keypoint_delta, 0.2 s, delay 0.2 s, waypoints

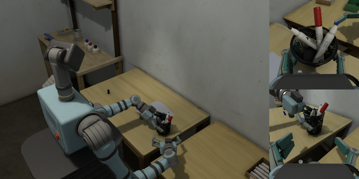R 142 1072 1035, 0 34 94, 100 0 0, 120. L 142 1083 1153, 75 57 -33, -40 0 -91, 86. Camera 1139, -2 58 82, 100 3 0

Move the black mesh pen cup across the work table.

L500509498491501480509501529
